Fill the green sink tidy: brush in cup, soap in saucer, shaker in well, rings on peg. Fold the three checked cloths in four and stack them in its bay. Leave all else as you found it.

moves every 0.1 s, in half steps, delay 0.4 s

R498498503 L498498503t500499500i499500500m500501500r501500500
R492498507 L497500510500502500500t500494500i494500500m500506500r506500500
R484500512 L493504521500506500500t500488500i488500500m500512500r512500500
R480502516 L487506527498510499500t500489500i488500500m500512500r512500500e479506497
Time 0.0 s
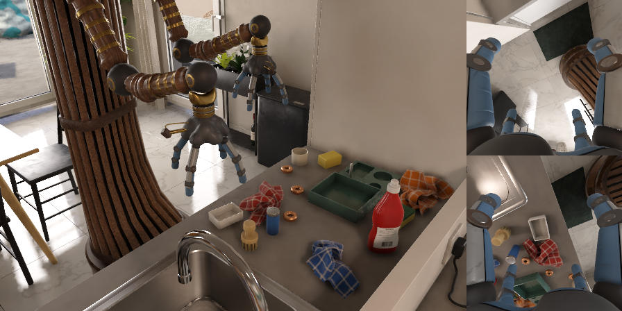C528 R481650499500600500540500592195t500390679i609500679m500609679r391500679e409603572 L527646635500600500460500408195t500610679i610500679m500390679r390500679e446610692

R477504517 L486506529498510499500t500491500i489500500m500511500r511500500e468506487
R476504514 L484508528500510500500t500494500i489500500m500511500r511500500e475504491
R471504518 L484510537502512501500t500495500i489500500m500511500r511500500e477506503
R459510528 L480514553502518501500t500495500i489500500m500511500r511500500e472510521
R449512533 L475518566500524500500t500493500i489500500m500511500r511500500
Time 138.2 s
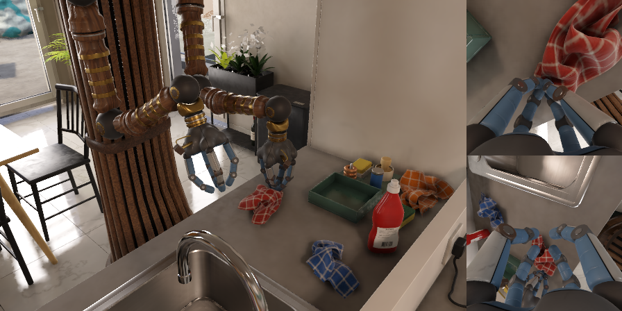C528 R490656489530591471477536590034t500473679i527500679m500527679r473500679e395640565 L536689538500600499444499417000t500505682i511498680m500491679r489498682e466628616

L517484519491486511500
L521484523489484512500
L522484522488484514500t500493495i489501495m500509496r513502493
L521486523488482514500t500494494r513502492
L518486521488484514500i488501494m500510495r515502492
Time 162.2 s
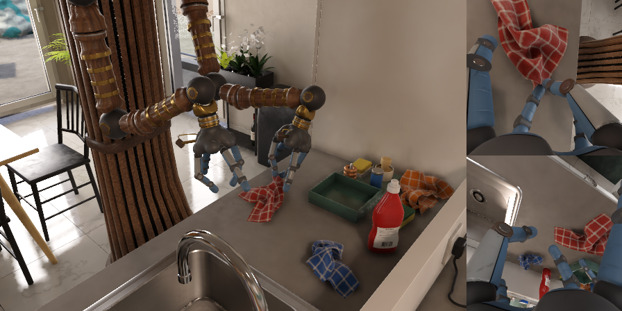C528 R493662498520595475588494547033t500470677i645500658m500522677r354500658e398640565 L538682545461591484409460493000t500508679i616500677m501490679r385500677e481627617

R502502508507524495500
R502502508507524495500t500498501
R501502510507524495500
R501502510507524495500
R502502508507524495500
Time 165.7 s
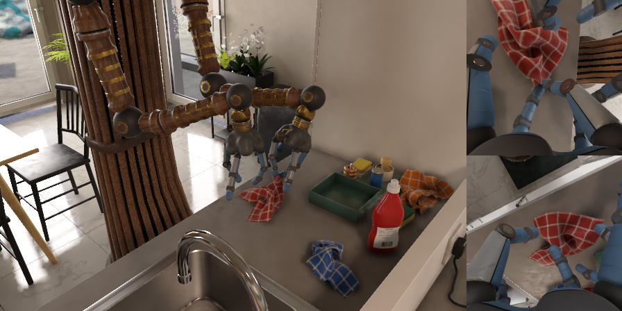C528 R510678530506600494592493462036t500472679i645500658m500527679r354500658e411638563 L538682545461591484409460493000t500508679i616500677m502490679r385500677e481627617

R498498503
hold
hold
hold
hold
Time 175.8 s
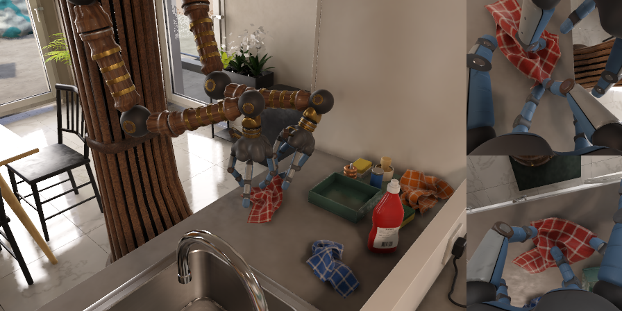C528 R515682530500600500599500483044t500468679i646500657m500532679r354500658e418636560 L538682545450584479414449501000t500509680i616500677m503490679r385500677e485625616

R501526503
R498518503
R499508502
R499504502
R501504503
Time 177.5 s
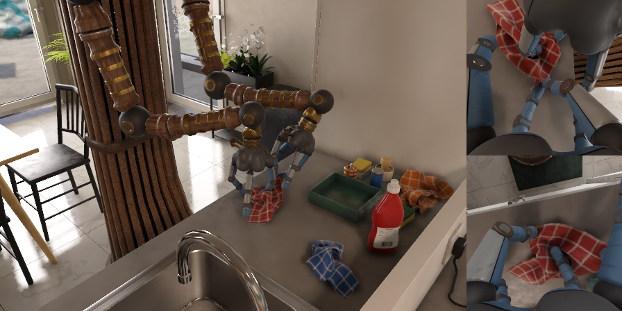C528 R515691530500600500599500483044t500469679i646500657m500532679r354500658e417636561 L538682545450584479414449501000t500508679i616500677m503490679r385500677e485625616

hold
hold
hold
Rt500501500
Rt500507500m500494500
Rt500512500m500488500
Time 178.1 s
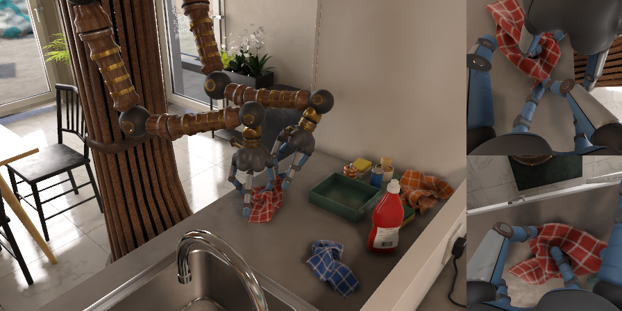C528 R515690530500600500599500483044t500468679i646500657m500532679r354500658e417636561 L538682545450584479414449501000t500508679i616500677m503490679r385500677e485625616

Rt500513500m500488500
Rt500502499m500497499
Rt500510495i497500503m500486493r503500502
Rt500516491i494500505m500476486r507500506
Rt500520489i492500506m500472483r508500506
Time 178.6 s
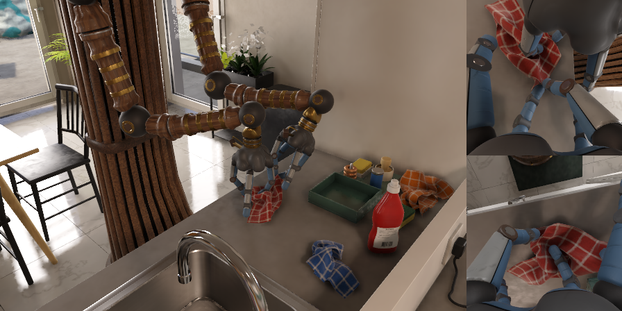C528 R515690530500600500599500483028t500477679i646500657m500525679r354500658e417636561 L538682545450584479414449501000t500508679i616500677m503490679r385500677e485625616

Rt500513493i492500506m500482489r508500506 L499498502499500502500
Ri492500506r508500506
Rt500511493i492500505r508500505
Rt500511493i492500505r508500505
Rt500510494i492500505m500486491r508500505
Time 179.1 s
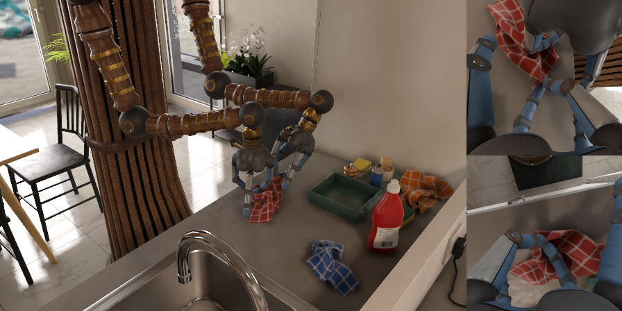C528 R515691530500600500599500483000t500490674i638500663m500509672r362500664e417636561 L538682545450584479414449501000t500509680i616500677m502491679r385500677e485625616

Rt500509495i493500504m500487492r508500505
Rt500508495i493500504m500488493r508500505
Rt500507496i493500504m500490494r509500504
Rt500511493i494500503m500484490r507500503
Rt500512492i494500503m500483489r505500502
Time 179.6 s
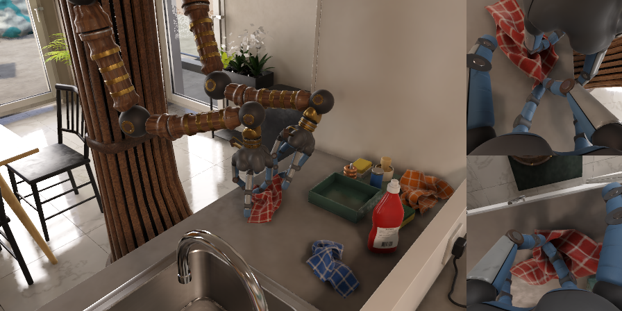C528 R515691530500600500599500483000t500490675i626500671m500509673r374500672e417636561 L538682546449584479414449501000t500509680i616500677m502491679r385500677e485625616

Ri495500503m500483488
Rt500513492m500483488
hold
hold
R498492503
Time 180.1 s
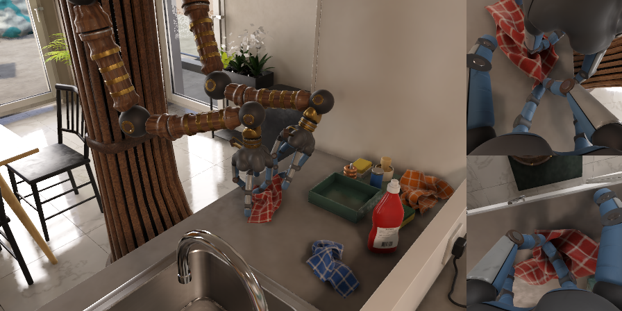C528 R515691530500600500599500483000t500490675i618500675m500509673r383500676e417636561 L538682545449584479414449501000t500509680i616500677m502491679r385500677e485625616

R498484503m500482488
R498482503
R499480502
R494478499
R489478496
R485478494
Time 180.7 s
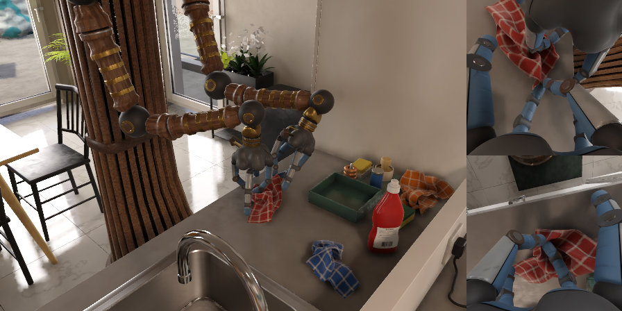C528 R515689530500600500599500483000t500490675i615500677m500509674r384500677e417636561 L538682545449584479414449501000t500509680i616500677m502491679r385500677e485625616

R486478492
R491486495
hold
hold
hold
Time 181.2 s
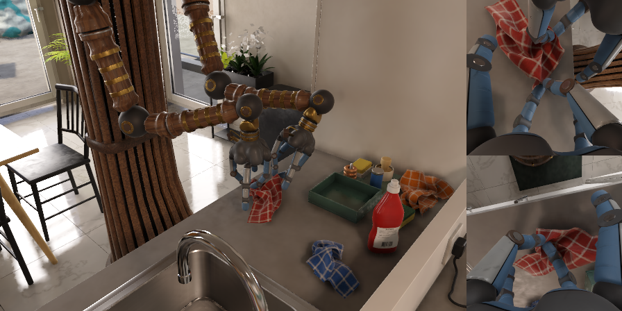C528 R513683529501600500599500483000t500490675i615500677m500509674r384500677e416636561 L538682546449584479414448501000t500509680i616500677m502491679r385500677e485625616

hold
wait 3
R499482493498492492500 L496482495497492489500
R497466480498484483500 L491466491496484479500
R494462478499482481500 L487462490493482476500
R496464479499484481500 L488462489493482476500
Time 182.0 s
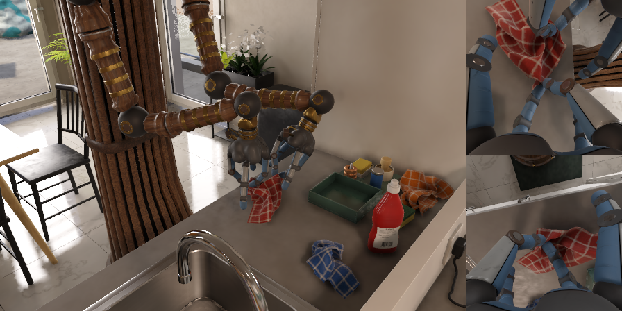C528 R512682528500600500599500483000t500490675i615500677m500509674r384500677e416636560 L538682545449584479414449501000t500509680i616500677m502491679r385500677e485625616

R499464477497484480500 L489464487492482477500
R498464476497484480500 L489464487492484477500
R497464477499484481500 L490464490494484478500
R497462477498484483500 L488462489494484478500
R492458477494490485500 L488458484492490482500
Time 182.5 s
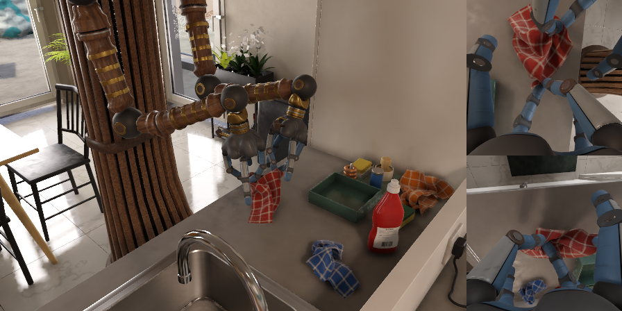C528 R512673522516599500599484497000t500490675i615500677m500509674r384500677e411638561 L537673542471590469406466490000t500509680i616500677m502491678r385500677e476630623

R489452475492498489500 L487452482491496488500
R487450474491500491500 L487450479490498492500
R487450474491500491500 L487448479490500492500
R487450474493500492500 L487448479491502491500
R489448475492500493500 L486450481491502491500
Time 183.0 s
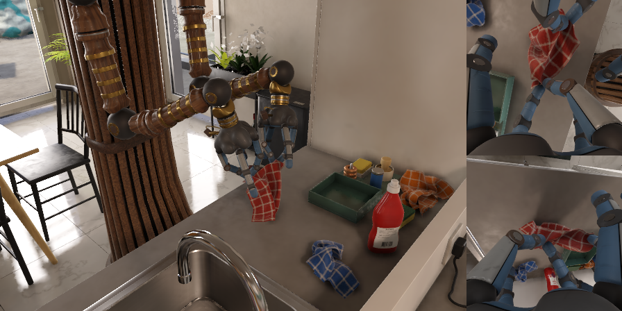C528 R511662515531595500594469511000t500490675i615500677m500509674r384500677e406638561 L535662537493592460403484479000t500509680i616500677m502491679r385500677e469634632

R489448475490500492500 L486450481490500492500
R486450476491500491500 L487450479490500492500
R486450476491500491500 L487450479491500491500
R487450474491502491500 L486450481491500491500
R489450475491502491500 L487450479491500491500
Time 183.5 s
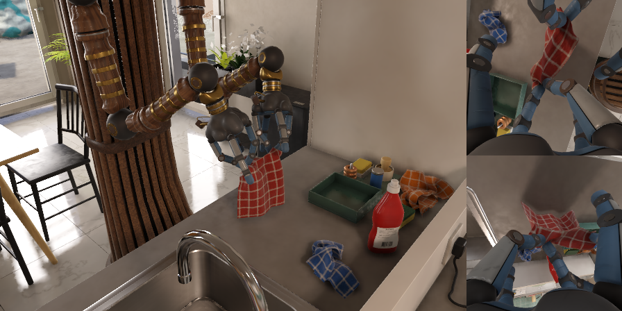C528 R508646506540591492591461514000t500490675i615500677m500509674r384500677e406638560 L531647529501588452402491481000t500509680i616500677m502491679r385500677e467634631

R489454478492500493500 L488452480493500492500
R493470487496500495500 L491470491496500495500e491494483
hold
hold
hold
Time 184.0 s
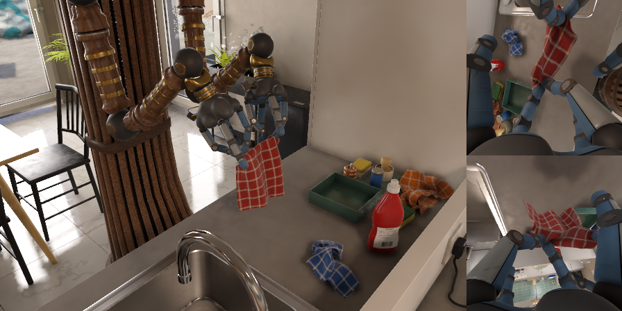C528 R504633498548587485588455517000t500490675i615500677m500509674r384500677e407638558 L528633523509584446402498481000t500509680i616500677m502491679r385500677e466633627

hold
hold
hold
hold
hold
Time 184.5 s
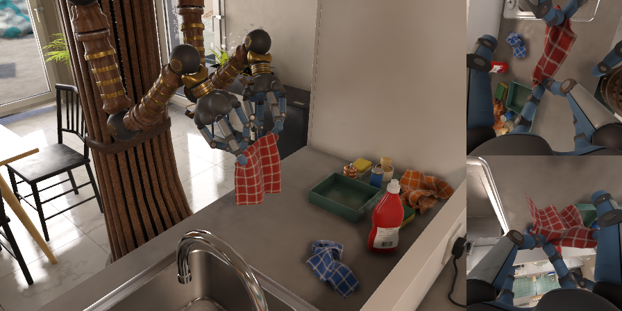C528 R504632498548586484587454517000t500490675i615500677m500509674r384500677e407638558 L527632522509583445402498481000t500509680i616500677m502491679r385500677e465632626

hold
hold
hold
hold
hold
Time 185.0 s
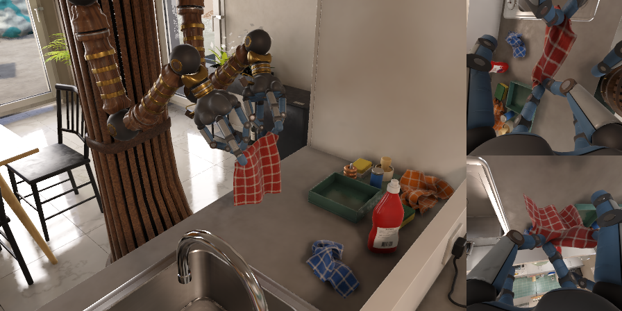C528 R504632498548586484587454517000t500490675i615500677m500509674r384500677e407638558 L527632522509583445402498481000t500509680i616500677m502491679r385500677e465632626

hold
hold
hold
hold
R522500480499498502500 L522500480501498503500
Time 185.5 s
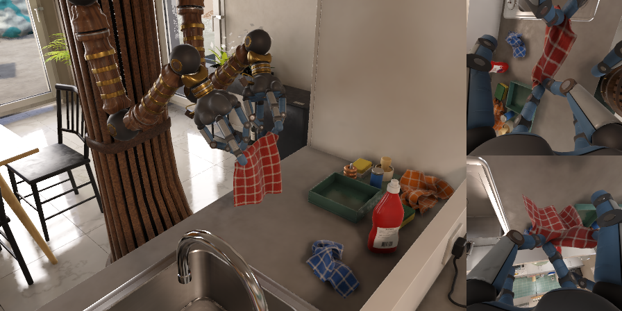C528 R504632498548586484587454517000t500490675i615500677m500509674r384500677e407638558 L527632522509583445402498481000t500509680i616500677m502491679r385500677e465632626

R544502458500498504500 L544502458503496504500
R552506449502498505500 L554506448504496505500
R552506449500496504500 L553506450504496505500
R550502452498498503500 L550502452503494504500
R549498454498498503500 L548500456503494504500
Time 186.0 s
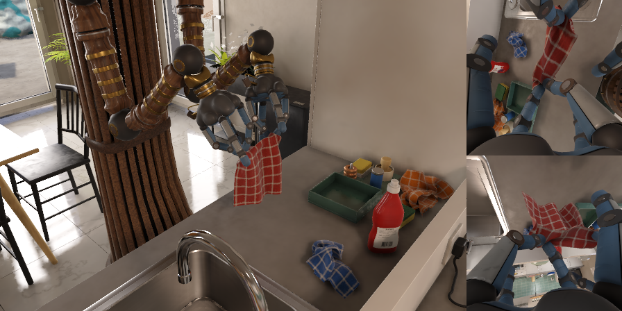C528 R509632493547587485588456517000t500490675i615500677m500508674r384500677e413636554 L532632517508584446402497480000t500509680i616500677m502491679r385500677e466629619

R549498454500498504500 L549500457503494504500
R550502455500498504500e555470467 L553502454503494502500
R551504453498498503500 L552504451503496502500
R550502452498498503500 L550504452501496503500
R548502451498498503500 L549502454501494503500
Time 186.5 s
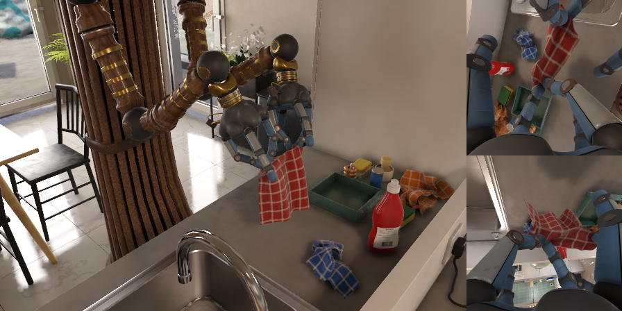C528 R522634479544589487589459520000t500490675i615500677m500508674r384500677e424631545 L545634504506586450403493476000t500509680i616500677m502491679r385500677e472621605

R545504456500498504500 L547504457503494504500
R527518476502498505500 L527518476504496505500
R505532498504500505500 L505534498504498505500
R494538510504500505500 L495538509504500505500
R491536511504500505500 L491536511504500505500
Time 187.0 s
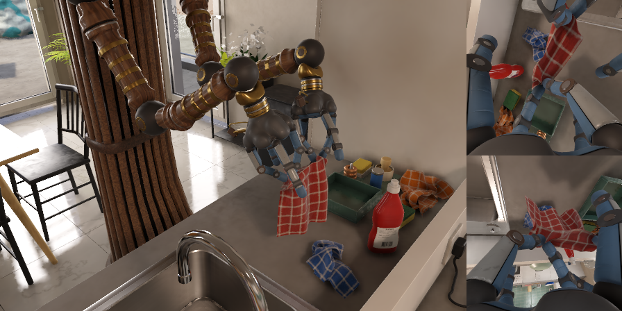C528 R537636464539591488591464522000t500490675i615500677m500508674r384500677e440620533 L561636489505588454405490471000t500509680i616500677m502491679r385500677e484605589

R488534514504500505500 L487534516504500505500
R482530520504500505500 L481530522504500505500
R477526524503500506500 L476526523504500505500
R475524525503500506500 L476526523504500505500
R477524524504500505500 L477526524505500507500e491504504
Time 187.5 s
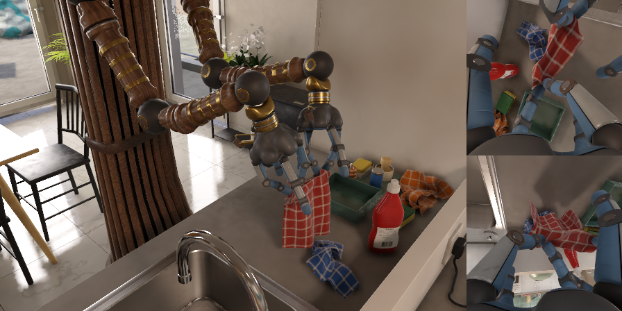C528 R537646465534594493592468521000t500490675i615500677m500508674r384500677e440620533 L560646489500591458406486470000t500509680i616500677m502491679r385500677e486605589

R478526522506500506500 L477526524505500507500
R477528524506500506500 L476526523506500506500
R477526524506500506500 L477526524506500506500
R476524523503500506500 L477524524504500505500
R476524523503500506500 L477524524504500505500
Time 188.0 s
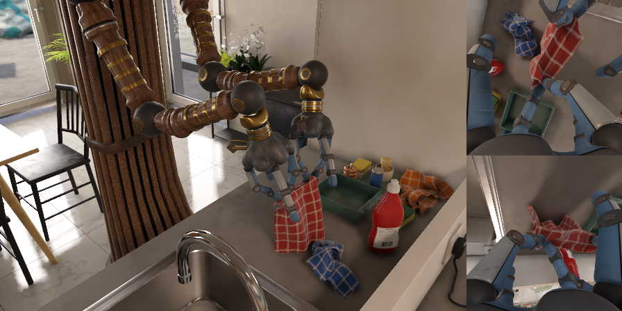C528 R530654470529596497594472519000t500490675i615500677m500508674r384500677e436624536 L554654495495592462407482469000t500509680i616500677m502491679r385500677e482609592

R478524522504500505500 L477524524504500505500
R478522522504500505500 L477522524504500505500
R478522522 L475524525504500505500
R478522522503500504500 L475522525503500504500
R477524524504500505500 L475522525503500504500
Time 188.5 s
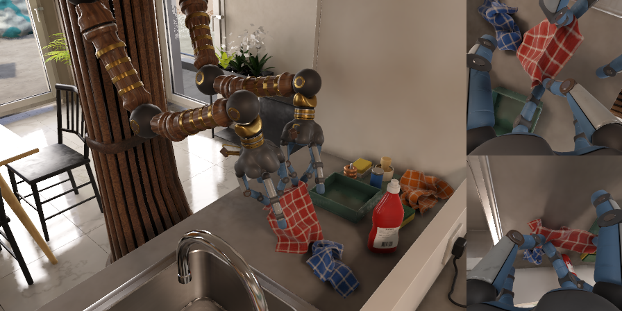C528 R524660476525597501595476518000t500490675i615500677m500508674r384500677e432626539 L548661501491594466407480468000t500509680i616500677m502491679r385500677e480613596

R478522522 L474522527503500504500
R477520521503500504500 L476522526503500504500
R476522523504500505500 L476522526503500504500
R478522522 L476522523503500504500
R478522522503500504500 L475522525504500505500
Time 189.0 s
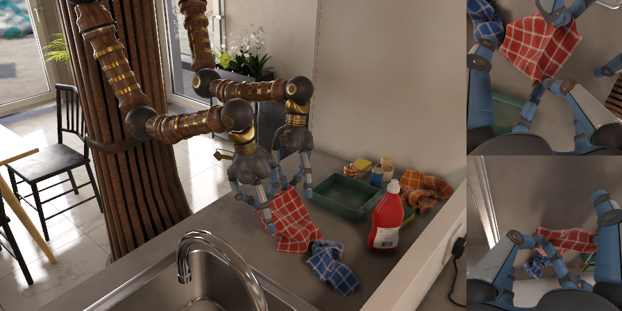C528 R518667482521598504596478517000t500490675i615500677m500508674r384500677e427629543 L541668507488594469408478467000t500509680i616500677m502491679r385500677e476617601

R478522522503500504500 L475522525
R478522522503500504500 L476524526503500504500
R477522524504500505500 L476522526504500505500
R477520524 L476520526
R476516523503500502500 L475516525503500504500
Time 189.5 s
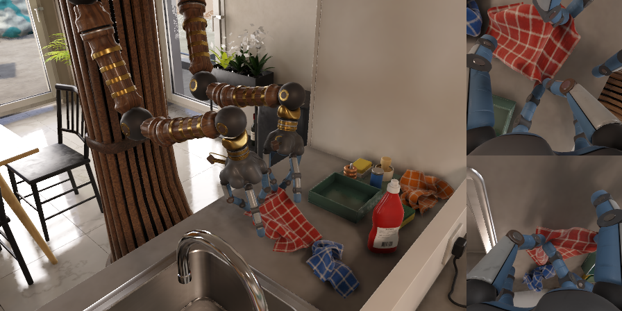C528 R512675488518598507597481516000t500490675i615500677m500508674r384500677e421633547 L533675514485595472409476467000t500509679i616500677m502491679r385500677e472623608

R475510525 L472512526
R475508525501500503500 L474508527501500503500
R475510525501500503500 L474508527
R476510526503500502500 L474510527503500502500
R475510525 L474510527
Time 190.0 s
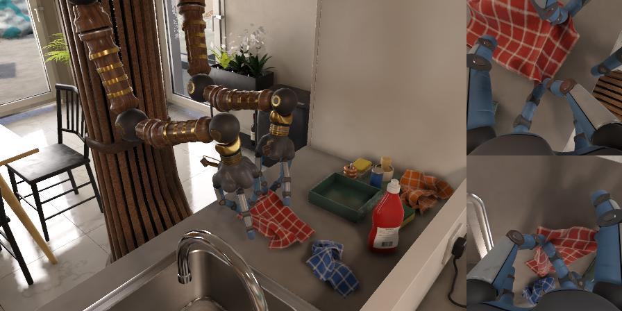C528 R506680493516598510597483516000t500490675i615500677m500508674r384500677e417635550 L527680520482595475410474466000t500509679i616500677m502491679r385500677e470626614

R476508523501500503500 L474508527501502503500
R476508523503500504500 L476508526503502504500
R487504516 L486504517501500503500
L494502506
hold
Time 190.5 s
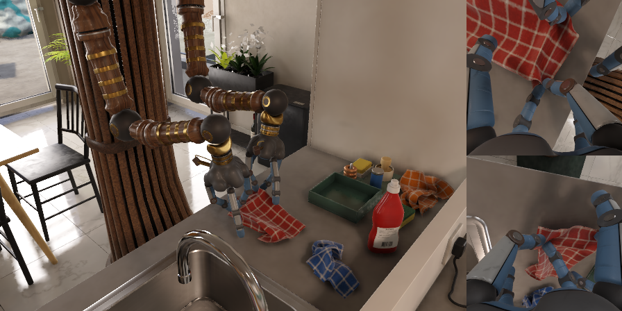C528 R498683499514598511598484516000t500490675i615500677m500508674r384500677e410637555 L520683526481595476410473465000t500509679i616500677m502491679r385500677e467630622

R499498502
hold
hold
R489502515 L489502515
R481506522 L480506523502500501500
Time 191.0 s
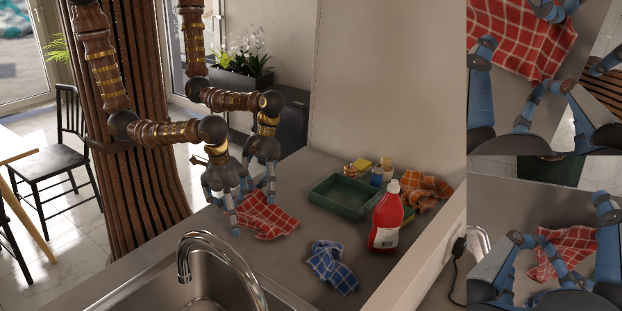C528 R496684502513598512598485515000t500490675i615500677m500508674r384500677e408638557 L517684529480595477410472466000t500509679i616500677m502491679r385500677e466632626

R484504516 L483504518
hold
hold
R502500501501500503500
hold
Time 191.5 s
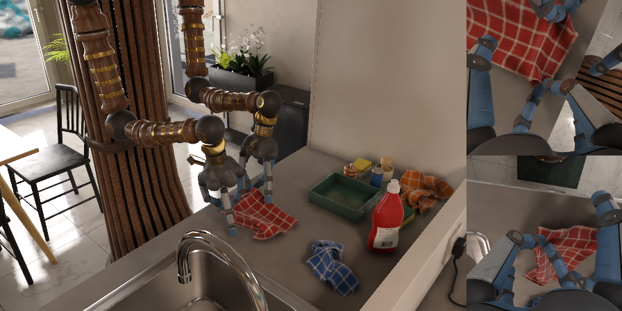C528 R493685504513598512598485515000t500490675i615500677m500508674r384500677e405638559 L514685532479595477410472465000t500509679i616500677m502491679r385500677e465634629

hold
hold
hold
R499498502
Ri501500499m500483489 Lt500478486i501500499m498528480r499500499
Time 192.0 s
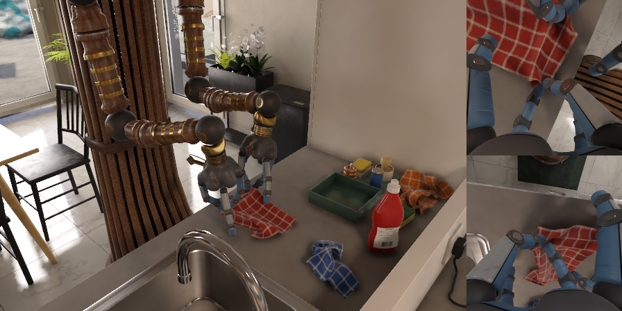C528 R493685504512598513598486515000t500490675i615500677m500508674r384500677e405638559 L514685532479595478410472465000t500509679i616500677m502491679r385500677e465633629

Rt500503496i509500495m500494495r491500496 Lt500491492i509500495m498515488r491500495
Rt500486501i520500488m500513502r479500488 Lt500512498i522500487m498491497r483500491
Rt500477503i527500482m500525505r472500482 Lt500523500i522500486m498476500r477500486
Rt500476505i521500486m500528507r479500485 Lt500522500i516500489m497472502r481500487
Rt500487503i513500490m500518504 Lt500517501i512500491m499479503r485500489
Ri505500496m500507501 Lt500507500i507500495m500492501
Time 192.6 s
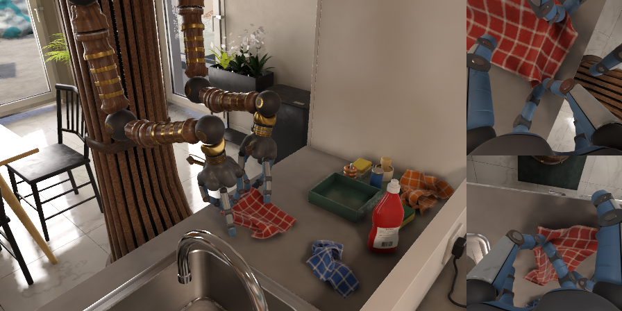C528 R493685504512598513598486515000t500490675i617500676m500508674r382500676e405638559 L514685532479595478410472465000t500509679i617500676m502491678r383500676e465633629

Rr497500497 Lt500503501i505500496m500498501
hold
hold
Li501500499
Lm500501500
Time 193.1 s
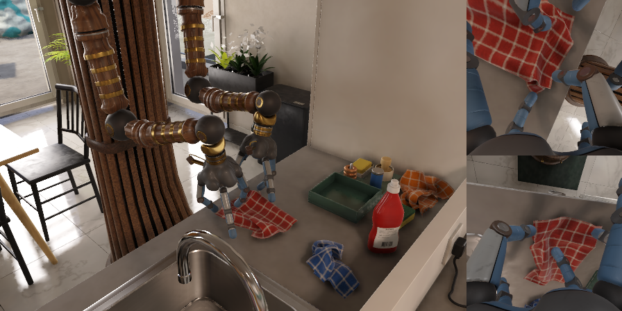C528 R493685504512598513598486515050t500465679i645500658m500535679r357500660e405638559 L514685532479595478410472465050t500534678i644500659m500465678r355500658e465633629

hold
R499494502 L501496503
R497480501 L503482506
R495468497 L504468509e495496488
R493462496 L504462509
R490464494498502499500 L506464510501502498500
R483474486494512499500 L515474522505510491500
R473484478489520499500 L520484530509518484500
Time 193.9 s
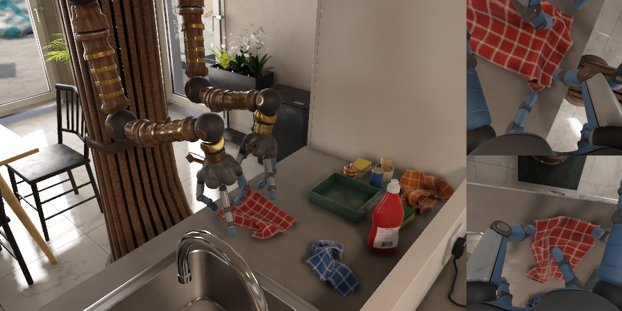C528 R493682504512598513598486515050t500465679i646500657m500535679r357500660e405638558 L515682532479595477410472465050t500535679i646500657m500465679r354500658e465633629

R470488476486524497500 L522488531509520480500
R468488475486526497500 L521488532510522478500
R470488476486526497500 L521488532510522478500
R471488474485526498500 L522486531510520478500
R471488474487526499500 L523488533510520478500
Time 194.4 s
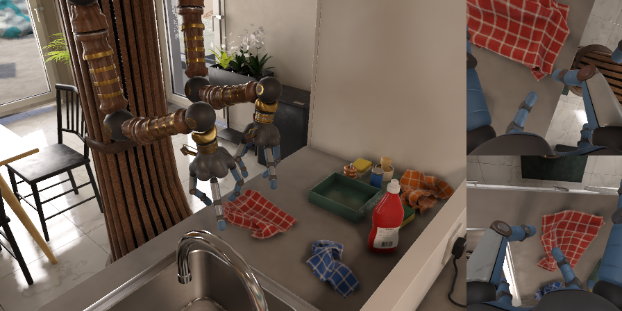C528 R488675499514599505599486505050t500465679i646500657m500535679r357500660e404639559 L519675537486597483406481473050t500535679i646500657m500465679r354500658e465633628

R473488478488522498500 L520490530508518482500
R484492488492512498500 L511494518506510490500
hold
hold
L499498502500500500500
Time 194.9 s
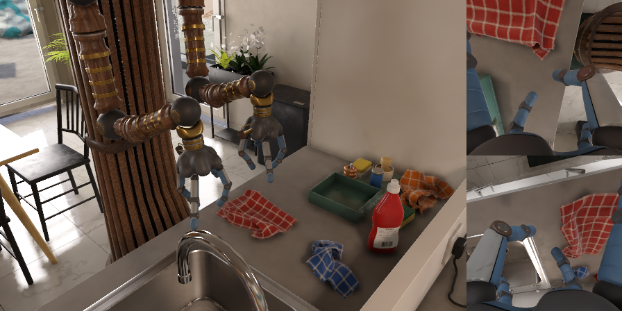C528 R479672490516598487597482481050t500465679i646500657m500535679r357500660e395640564 L526672546505600493400505494050t500535679i646500657m500465679r354500658e466635633

hold
hold
R507502508502508501500
R519508515506522506500
R526512519508528507500 L501500503
